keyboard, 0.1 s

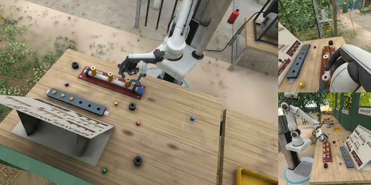R 0 683 520, -38 73 -56, -82 0 57, 18, tips 24 39 155, 24 95 157, 9 61 105, -14 57 94, -30 55 84. Camera 767, 8 83 55, 100 -9 0

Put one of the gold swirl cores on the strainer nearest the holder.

> d1 r4 w1 x5 thumb 0 5 0 index 0 -4 0
